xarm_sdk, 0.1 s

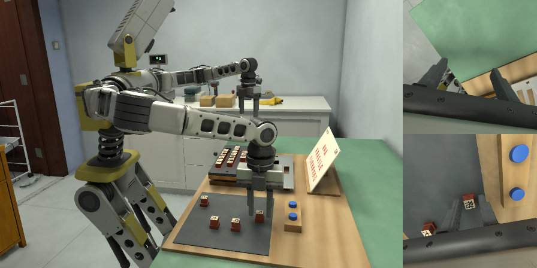R 507 -327 41, 0 0 -100, 100 -8 0, 32. L 455 323 153, 0 0 -100, 70 -71 0, 80. Base. Camera 505 -1027 448, -19 94 -28, 98 18 -5
right.set_servo_cartesian([507.2, -327.2, 41.0, 179.9, 0.1, 85.3])
right.set_gripper_position(251)
left.set_servo_cartesian([455.4, 323.4, 153.0, -179.9, -0.1, 44.7])
left.set_gripper_position(618)
base.move(0.0, 0.0, 0.0)

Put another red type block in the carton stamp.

right.set_servo_cartesian([507.1, -327.3, 38.3, 179.8, 0.1, 85.3])
